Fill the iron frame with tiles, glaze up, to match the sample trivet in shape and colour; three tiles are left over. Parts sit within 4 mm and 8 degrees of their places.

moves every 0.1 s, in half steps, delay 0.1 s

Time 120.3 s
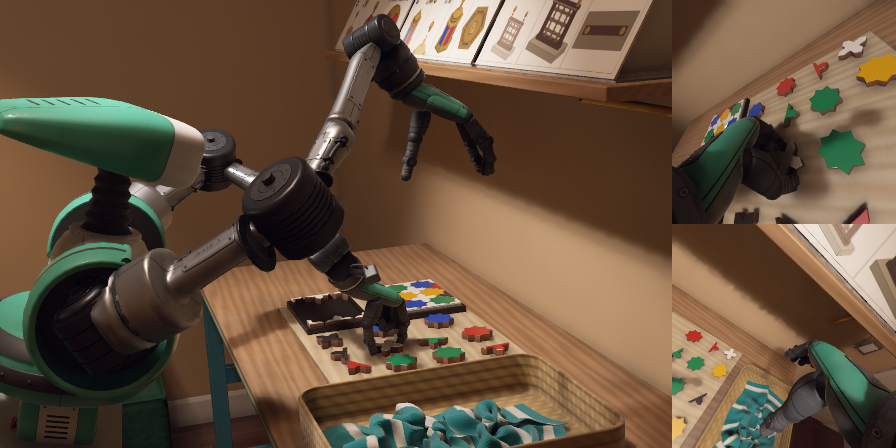C513 R536561598500600499598500522096t515488623i521606624m504606625r487607622l472604602e484556525 L513652660500600500418500443028t515483624i515424625m506456575r490460566l479461560e436568700

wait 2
Lt500498500i500501500
Lt500495500i500504500
L500500500502502500500
Lt500496500i500505500
L500500500500500500500t500496500i500504500
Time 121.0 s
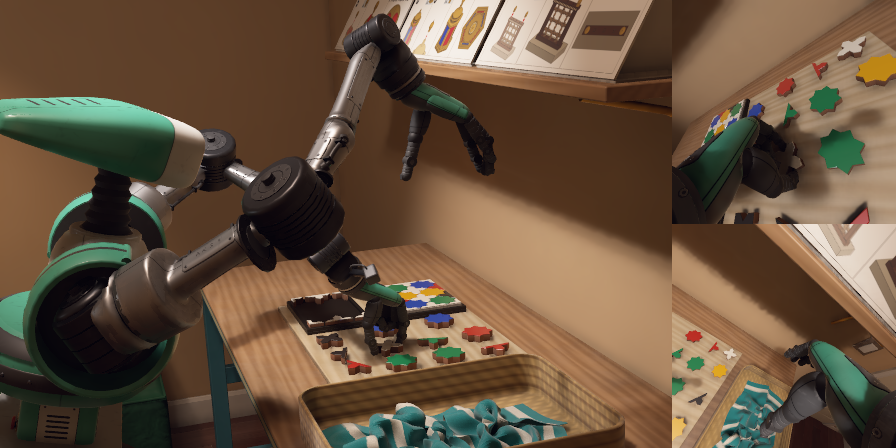C513 R536561598500600499598500522096t515488623i521606624m504606625r487607622l472604602e484556525 L513652660500600500417500444023t515480624i515427625m506456575r490460566l479461560e436567700

L500500500t500496500i500504500
Lt500496500i500504500
Lt500495500i500505500
Lt500495500i500505500
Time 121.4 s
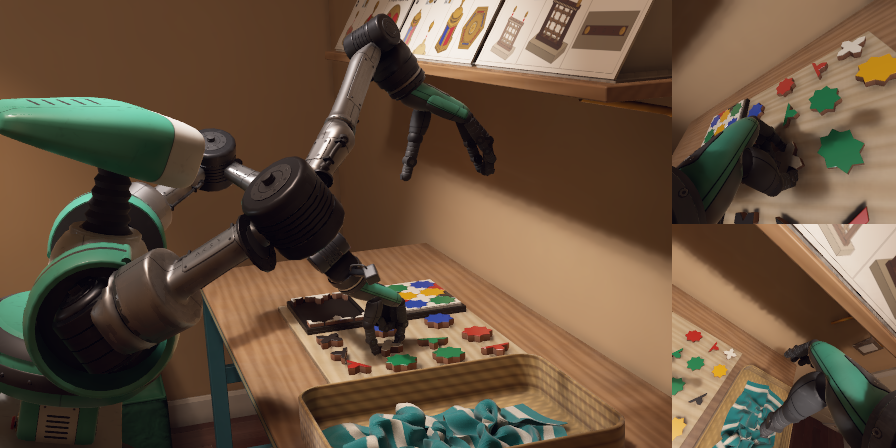C513 R536561598500600499598500522096t515488623i521606624m504606625r487607622l472604602e484556525 L513652660500600500417500444018t515477625i515432625m506456575r490460566l479461560e436567700

Lt500495500i500505500
Lt500497499i500502499
Lt501493498i501506498m500500498r500500499l500500499
Lt501489497i501510497m500500497r500500497l500500497
Lt501487497i501511497m500500497
Lm500500497r500500497l501500497
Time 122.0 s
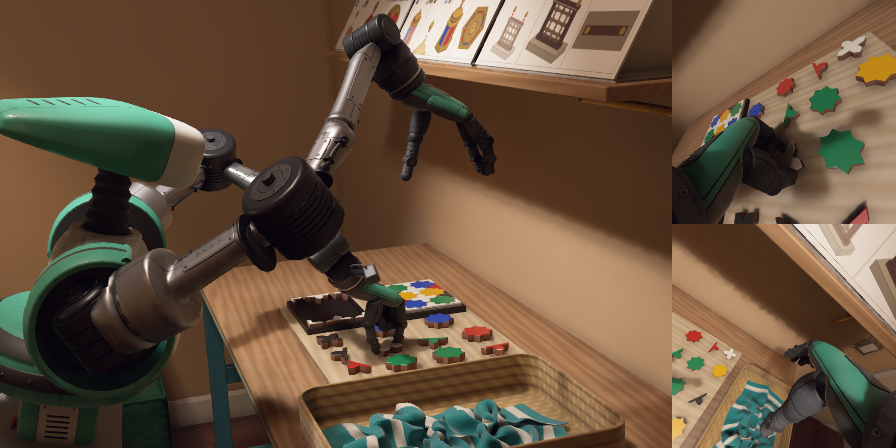C513 R536561598500600499598500522096t515488623i521606624m504606625r487607622l472604602e484556525 L513652660500600500417500444014t515474624i515435625m506456573r490460565l479460558e436567700

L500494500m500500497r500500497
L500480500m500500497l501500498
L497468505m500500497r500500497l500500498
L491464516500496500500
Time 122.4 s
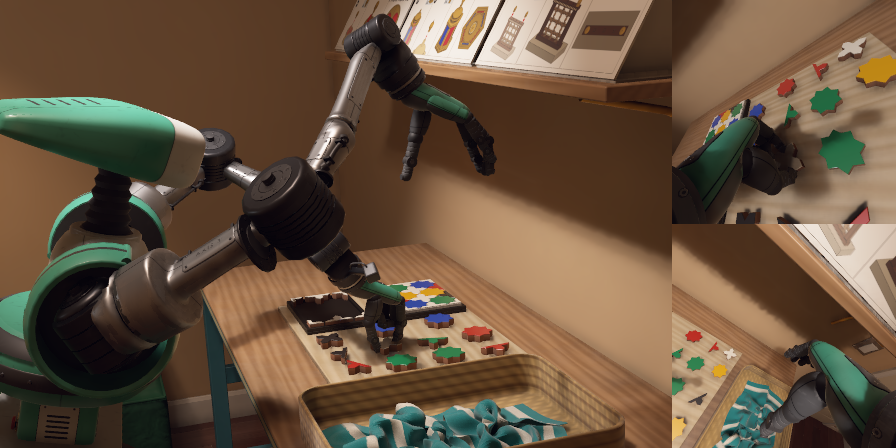C513 R536561598500600499598500522096t515488623i521606624m504606625r487607622l472604602e484556525 L513650660500600500417500444013t515473624i515436625m506456569r490460561l479460555e435567700

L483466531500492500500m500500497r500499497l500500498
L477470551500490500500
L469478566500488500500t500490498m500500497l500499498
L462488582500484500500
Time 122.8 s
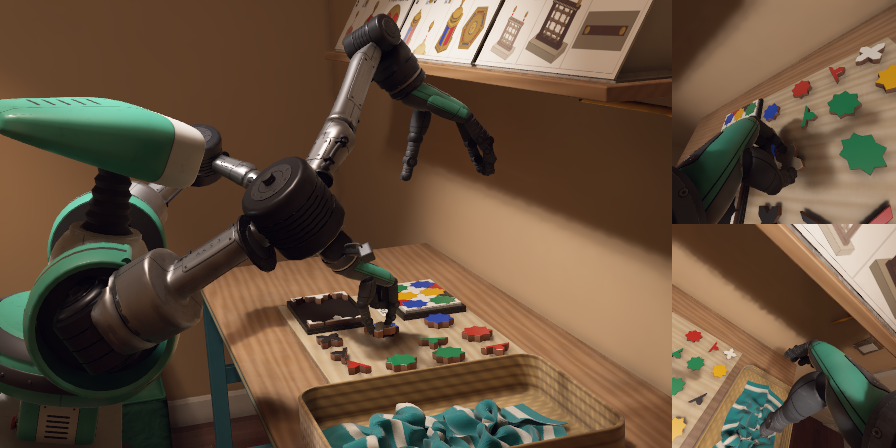C513 R536561598500600500598500522096t515488623i521606624m504606625r487607622l472604602e484556525 L510643666500600500420500440012t515473624i515435625m507456566r490459558l479460553e428565704

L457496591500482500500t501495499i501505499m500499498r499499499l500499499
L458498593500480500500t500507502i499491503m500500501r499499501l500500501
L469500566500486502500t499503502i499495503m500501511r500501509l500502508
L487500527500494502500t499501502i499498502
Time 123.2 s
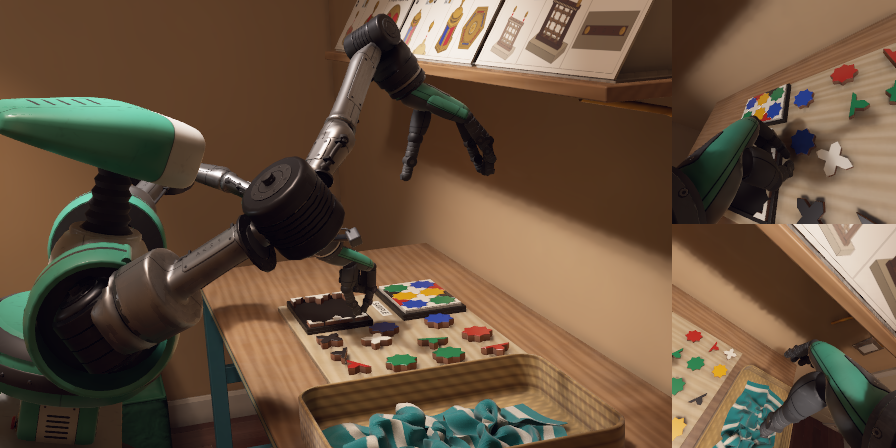C513 R536561598500600500598500522096t515488623i521606624m504606625r487607622l472604602e484556525 L503641683501600500428500431000t516463622i517445623m507456563r490459557l478459552e412571712

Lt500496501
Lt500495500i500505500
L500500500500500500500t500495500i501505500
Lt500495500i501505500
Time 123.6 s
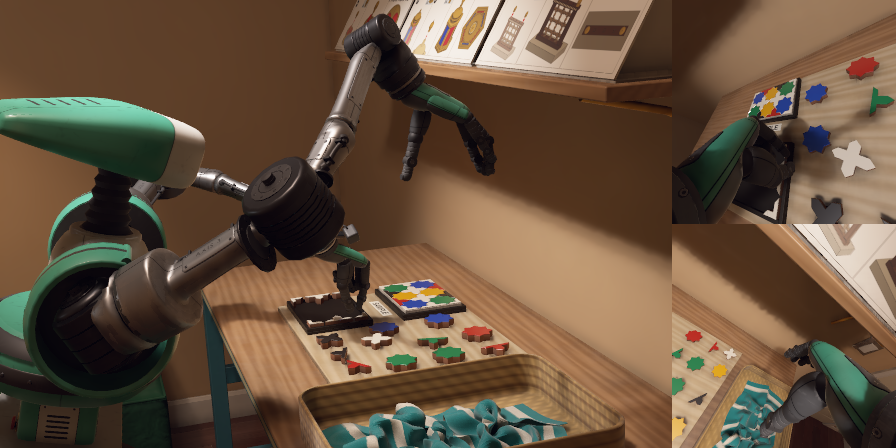C513 R536561598500600500598500522096t515488623i521606624m504606625r487607622l472604602e484556525 L500641689500600500431500428000t515464625i516442625m507457574r490460566l478461560e409573713

L500498498t500504500i500496500
L505496485500504500500t500511500i499489500
L513496471500506500500t500517500i499483500
L522498453502508500500t500513500i499487500
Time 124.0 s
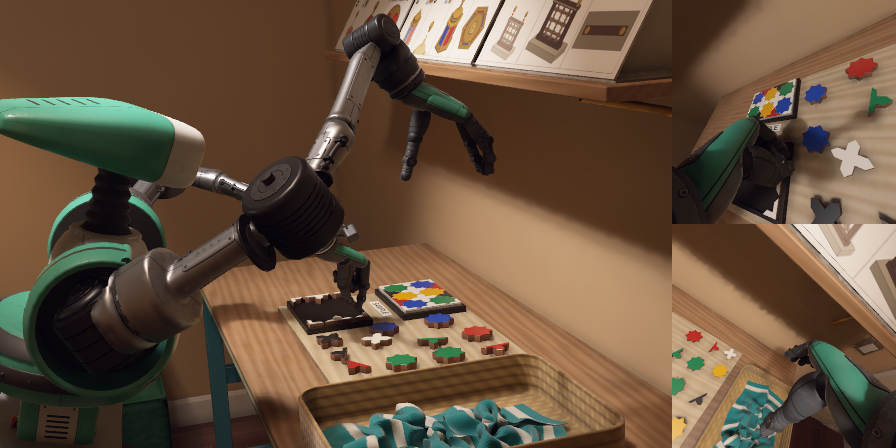C513 R536561598500600499598500522096t515488623i521606624m504606625r487607622l472604602e484556525 L500641689500600499431500428000t515463625i516443626m507457575r490460566l478461560e410572712

L528498440502512500500
L529502436500514500500
L528510440500512500500
L524516453500510500500
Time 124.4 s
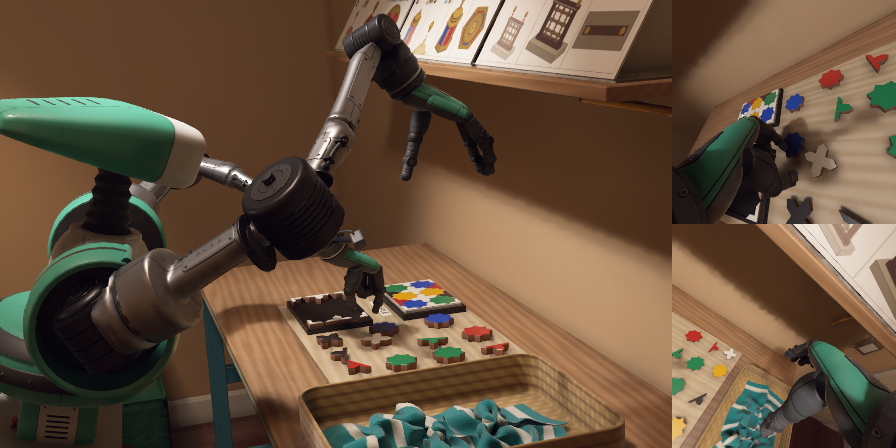C513 R536561598500600499598500522096t515488623i521606624m504606625r487607622l472604602e484556525 L505641678500600500425500434020t515478624i515428626m507457575r490460566l478461560e420567708

L516520467
L507512482498504498500
hold
L498498502500500500500
